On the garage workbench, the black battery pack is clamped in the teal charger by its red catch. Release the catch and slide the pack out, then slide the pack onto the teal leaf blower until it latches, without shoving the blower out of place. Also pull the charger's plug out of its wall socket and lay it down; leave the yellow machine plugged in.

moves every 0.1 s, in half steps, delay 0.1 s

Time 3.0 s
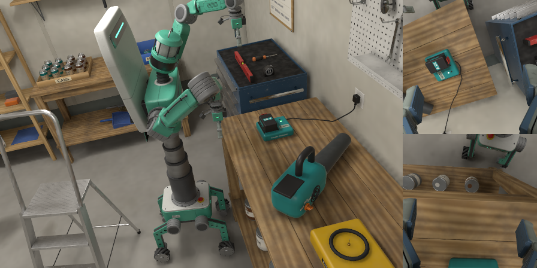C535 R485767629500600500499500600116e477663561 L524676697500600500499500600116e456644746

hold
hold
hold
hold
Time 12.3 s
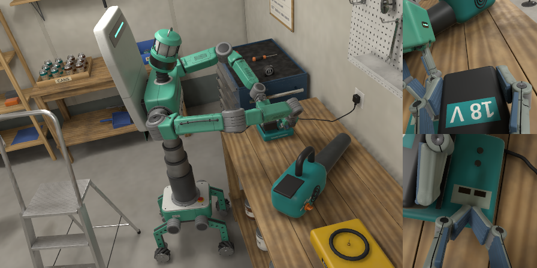C535 R573779635492586550598499518000e504714569 L552769635516540410402500483069e503710749

L502496501502500500500
L500496502
L500498502
R497532503
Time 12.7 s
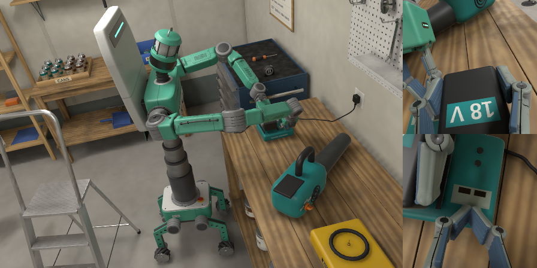C535 R573779635492586550598499518000e504714569 L552769635516541410402500483069e503710749

R497524503 L502492501
R496510501 L502486501
R493486496 L500474502
R489456488 L495462503500498500500
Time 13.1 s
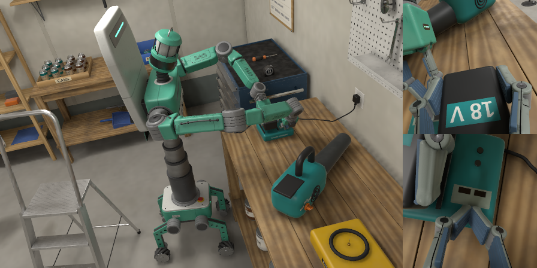C535 R573779635492586550598499518000e504713569 L552768635516541410402500483069e503709749

R479424474 L480448511502492500500
R468412462500502500508 L466440523502484500500
R460418456500510500500e468442446 L452436532500474500500
R456430455500518500513 L444434540500468500500
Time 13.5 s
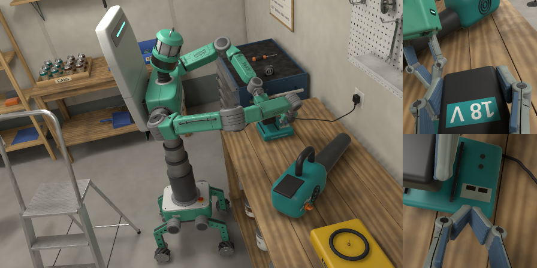C535 R570767630492587549599500517000e500705561 L550759638522541411403500476069e501701754

R449436453498526500500 L439430546500464500500e472478562
R443440452498532500521 L437430546500464500500e471472550
R441442451500534500500 L437430544500464500500e472466536
R441444451500536500508 L439430544502462500500e473458523
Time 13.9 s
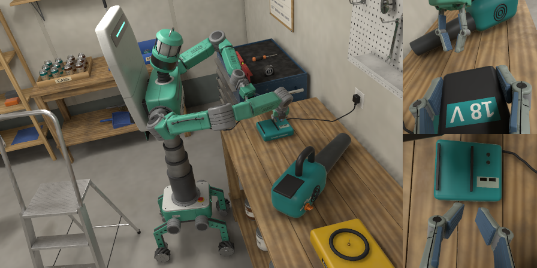C535 R561755621500587549600500502020e488691546 L539747645541541418411500455069e494697769

R443446450500536500500 L441432543502462501500e472448513
R443444452500534500507 L441432545500462502500e469440501
R441442453500534502500 L439432546500462500500e466432496
R441444453499536502508 L439430546500462500500e462428489
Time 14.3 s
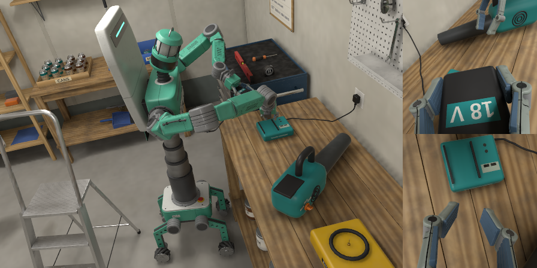C535 R548742608515587548596499472036e472681532 L525731656564541435429500430069e488686773

R443444452498536500500 L443432543502464500500e461426483
R443444452498534500508 L448438539502466500500e460430481
R443444452498534500500 L460452530500474500500e467448483
R443444452498536500507e426500467 L474468521500482502500e476466487
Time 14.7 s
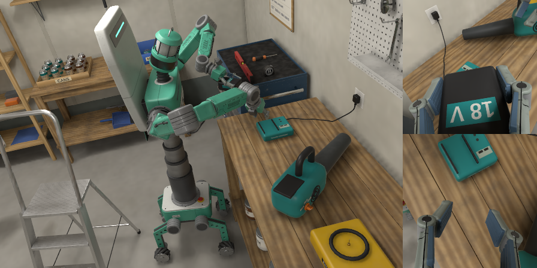C535 R537732599526587543587499450048e454675523 L513719665578541452447501415069e479671771

R445446454498534500500e439522461 L488482511500490502500e490484492
R450452457498530500500e454536462 L497492503e499496494
R463462468499524502500e474534471 Le501500498
R477474481499516502500e491526482
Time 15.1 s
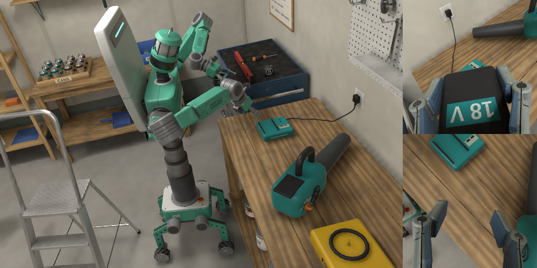C535 R525721588536587535572498430060e439678514 L509713668583541461457501410069e476666769

R490486492
R496494501500502500503
hold
R497496503
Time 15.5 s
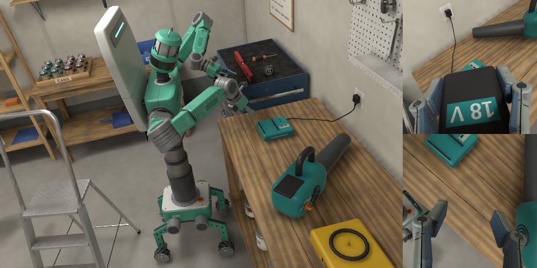C535 R521717584539587531564499423060e437682512 L509714668582541461457501410069e476666769

hold
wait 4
L497496505
R497496505
hold
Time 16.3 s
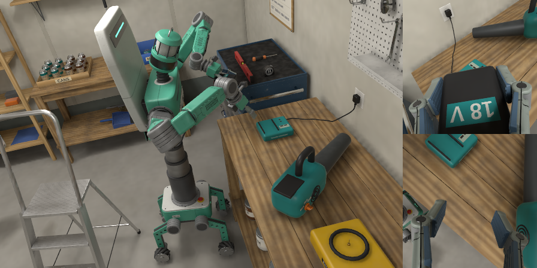C535 R521717584539587531564499423063e437682512 L509714668582541461457501410069e476666769

hold
hold
B500498499
B499491495
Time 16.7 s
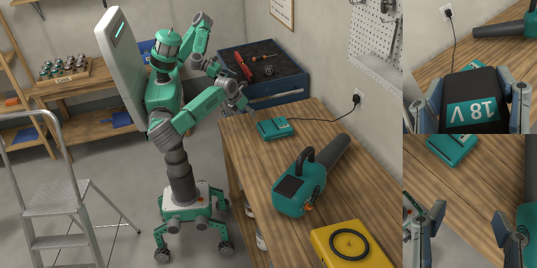C535 R521717584539587531564499423063e437682512 L509714668582541461457501410069e476666770

B496478487
R496498493 B493463479
B491451472
B490444467
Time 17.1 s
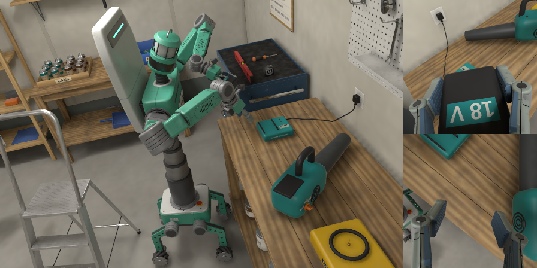C535 R516716572540587528561498420063e430682502 L507714656580541456453500412069e478666758

R497502480502500500500 B489443466
R497498495 B490448469
R497494511 B492458473
B494471480
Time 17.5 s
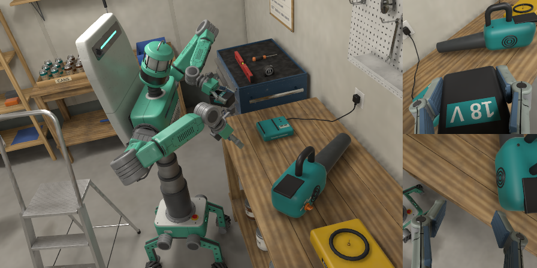C535 R501717532543587526553500415063e410683477 L501714617576541450445502417069e483666726

B497486489
B501494495
B507492493
L502498510499500502500 B513482486
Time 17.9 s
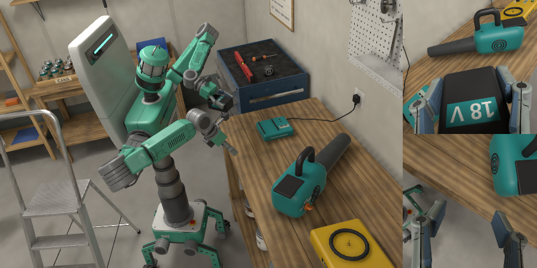C535 R496717525543587524550499413063e403680470 L499713610575541448442501418069e484667719

B520470478
B525459471
B530452466
B533448462
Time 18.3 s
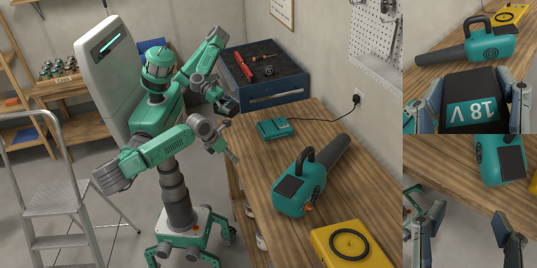C535 R497716512545587520545498411063e398682457 L505714596571541442437499422069e496666698

B536447458
B536447457
B536447457
B535448458
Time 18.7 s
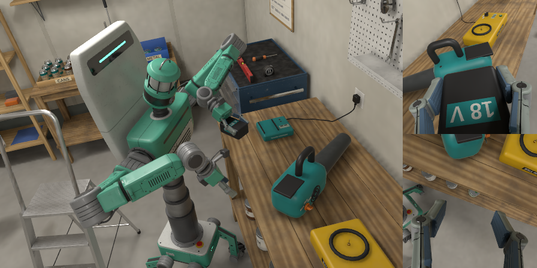C535 R491717467547587515532499405063e388683433 L510714549563541434427500431069e514666660

B533451461
B530456465
B526462470
B520470476
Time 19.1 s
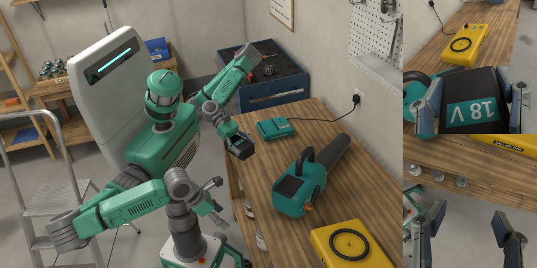C535 R483717435549587510521499402063e376682412 L512714515555541427420500440069e528666624

L499494513 B514479483
B508489491
hold
hold
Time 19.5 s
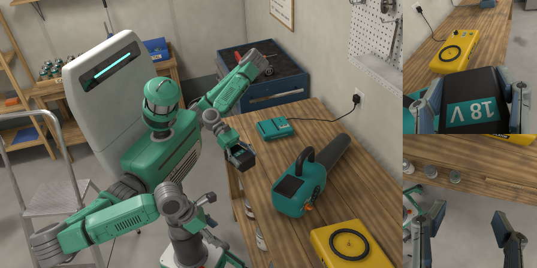C535 R479717423549587508517499401063e371681404 L510714501552541425418500443069e533667608

hold
hold
hold
hold
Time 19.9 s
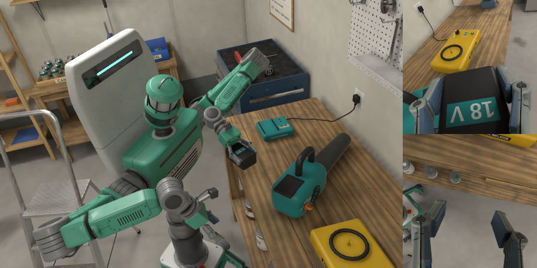C535 R480716425549587507517498401063e371681404 L512714504552541425418500443069e534667608

hold
hold
hold
hold
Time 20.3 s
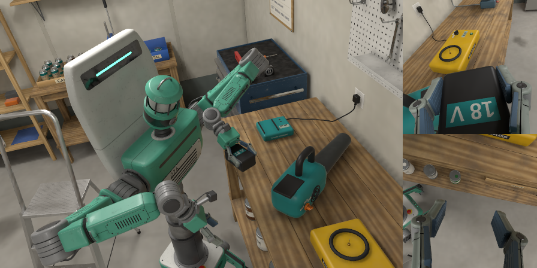C535 R479717423549587507517499401063e370682403 L511714502552541425418500443069e533666606

R499496504 L501498506500496500500
L502500508500490500500
L502504510500480500500
L503510514500474500500
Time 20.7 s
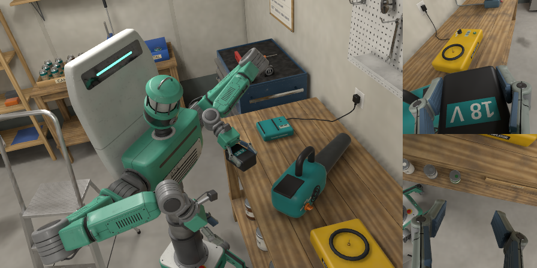C535 R479717424549587507517499401063e370682403 L511714503555541427421500439069e533666605

L506514515502468500500
L508514517502464501500
L508514517500462502500
L509514518500462500500
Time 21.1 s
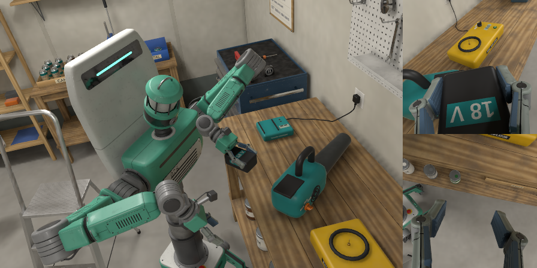C535 R479717424549587507517499401063e370682403 L513718505569541441435500424069e528662595

L509514518500462500500
L507514519500464500500
L507514519502464500500e467490448
L507514519502464500500e454480454
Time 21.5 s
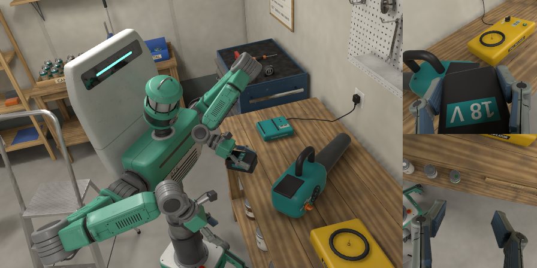C535 R479717424549587507517499401063e370682403 L515722509584541464461500408069e522660583

L506512517500462500500e446476458
L504514517500462502500e447478459
L507514519500464502500e449482461
L507514519500464502500e452486462
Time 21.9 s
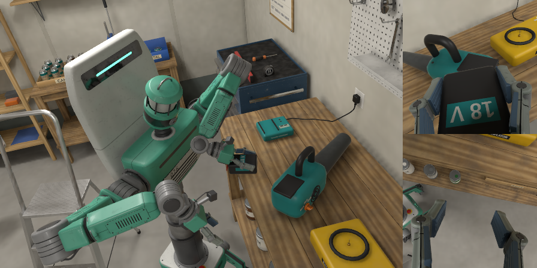C535 R479717424549587507517499401063e370682403 L517726512591541489488501401069e512655573

L507514519499464502500e452490462
L504514517498464500500e456496463
L506512517500464500500e473506463
L507514519500464502500e487516464
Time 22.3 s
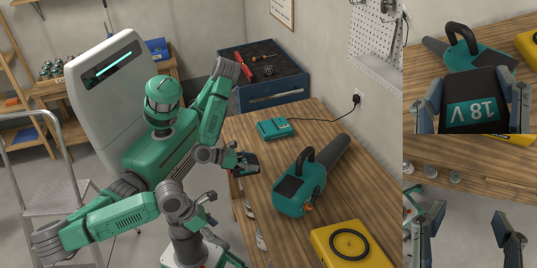C535 R479717424549587507517499401063e370682403 L518730515590541514515501401069e501652566

L507514519500464502500e483514465
L505516519500464500500e473510465
L504514517498464500500e482514467
L504512516498464500500
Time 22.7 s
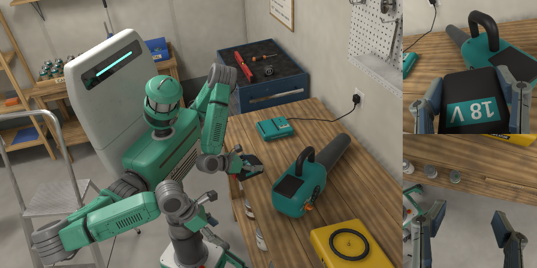C535 R479717424549587507517499401063e371681403 L520734518583540538541501409069e497655559

L506514517498464500500
L506514517500464500500
L504512517500466502500
L504510516498470500500e527530485
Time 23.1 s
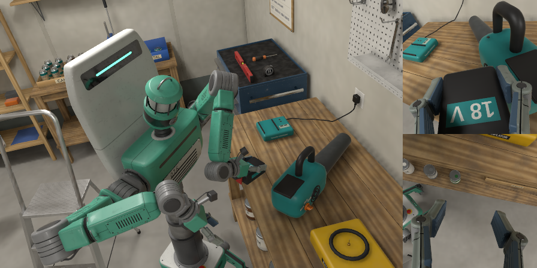C535 R479717424549587507517499401063e371681403 L521737521572540557562501421069e497659553

R499496504 L503508512498478500500e529526491
L502504508498488500500e515518492
L499498506498494500500
hold
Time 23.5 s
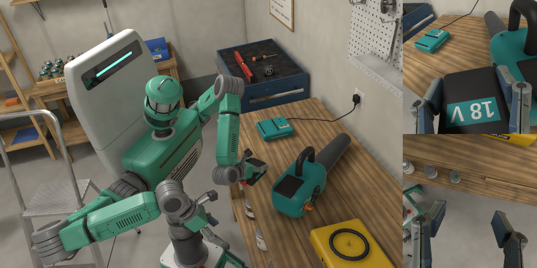C535 R479717424549587507517499401063e371681403 L523740523561541568574501433069e502663551

hold
hold
L512498497e491502490
L529500491e495506487
L549500482e509518487
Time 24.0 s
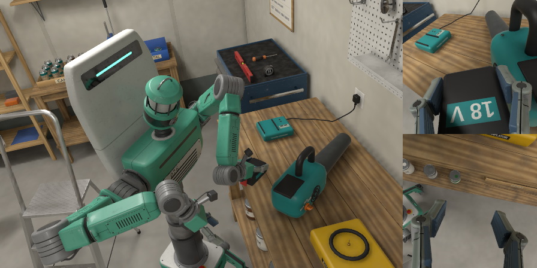C535 R479717424549587507517499401063e371681403 L523740523560541568575501434069e501663551

L567502478e511524485
L578504475e512528483
L580504472
L575504471
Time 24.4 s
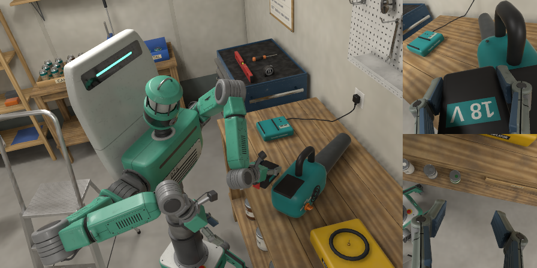C535 R479717424549587507517499401063e371682403 L537741518560541569575501434069e503667549

L570504473
L553506475
L536508477e523540484
L521510485
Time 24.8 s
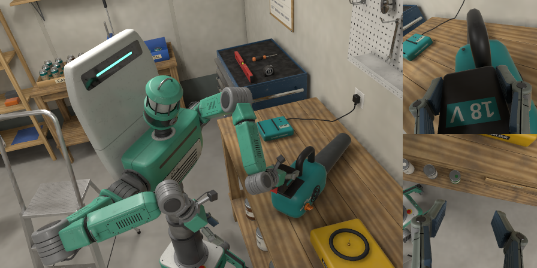C535 R479717424549587507517499401063e370682403 L552743511560541569575501434069e508675546

L513510493
L506508499
L503506503
L504506507500502502500
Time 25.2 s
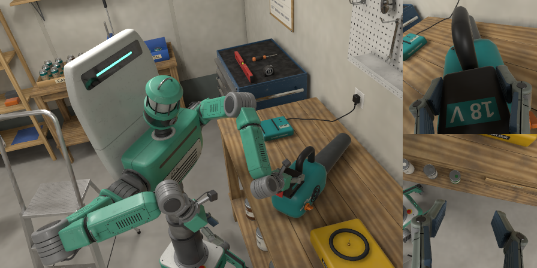C535 R479717424549587507517499401063e370681403 L555746509560541568575500434069e511679544

L507506511
L510506514
L510506514
L507506513
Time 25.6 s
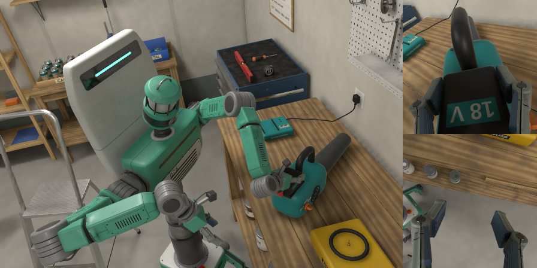C535 R479717424549587507517499401063e371681403 L556746509561541568574500433069e511678545

L505506511
hold
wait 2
L502506510
L503506512
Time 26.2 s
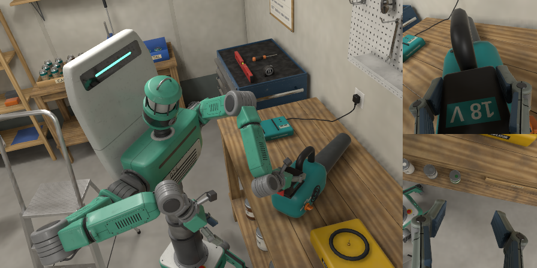C535 R479717424549587507517499401063e371681403 L557746510561541568574500433069e512678546

L505506511
L505506511
L505506511
hold
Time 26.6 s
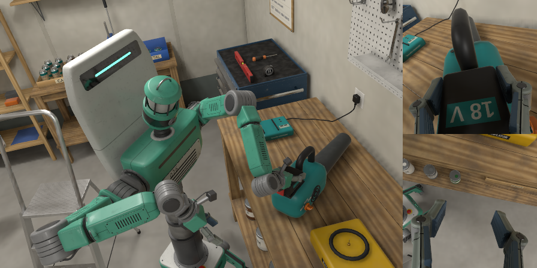C535 R479717424549587507517499401063e371681404 L557746511561541568574500433069e512678546

hold
hold
L501496504498500500500
hold
hold
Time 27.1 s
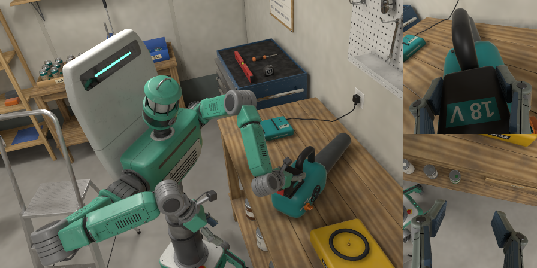C535 R479717424549587507517499401063e371681404 L557746511561541568574500433069e512678546

hold
hold
L499496502
hold
hold
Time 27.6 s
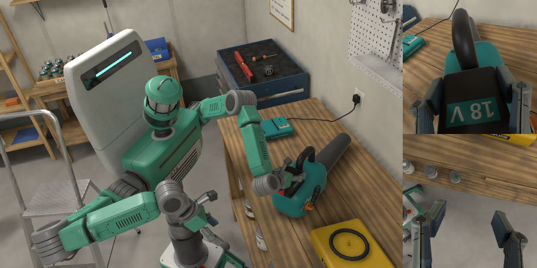C535 R479717424549587507517499401063e371681403 L557746511561541568574500433069e512678546

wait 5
L499496502500500500522
hold
hold
hold
hold
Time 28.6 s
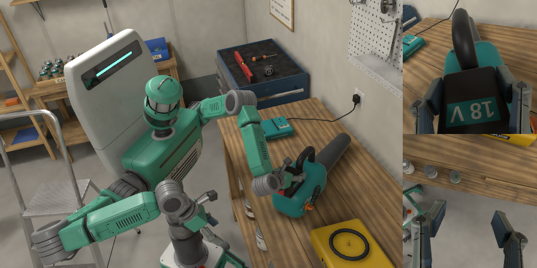C535 R479717424549587507517499401063e370682403 L557746511561541568574500433069e511678546

hold
hold
L502502508
L501504504
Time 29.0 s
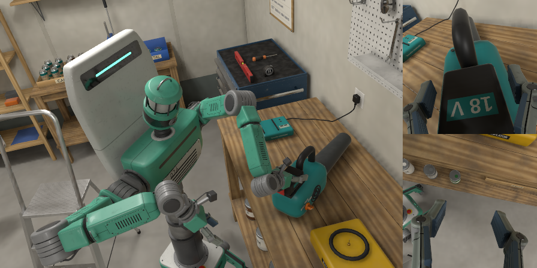C535 R479717424549587507517499401063e371681403 L556745510561541567574500433092e511677546

L496492499
L493472496502500501496
L498450507502502500500
L510440524500504500489
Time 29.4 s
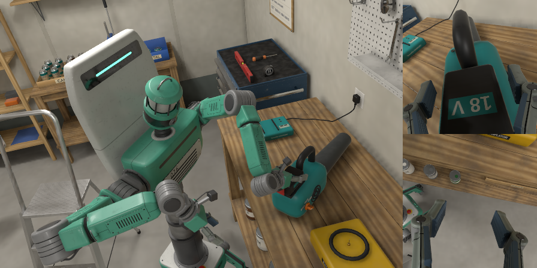C535 R479717424549587507517499401063e371681404 L556743509561542568574501433092e511677546

L531440550498508500500
L546446571499512502493
L555450581500514502500
L555452583500514502493
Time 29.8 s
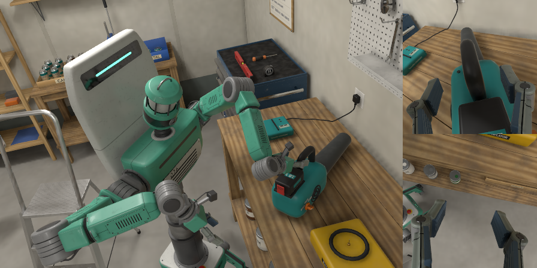C535 R479717424549587507517499401063e371681403 L562731518565542564570501429074e512666557

L555452581499514502500
L557452581499512502496
L557462583499512502500
L558474585498514500500
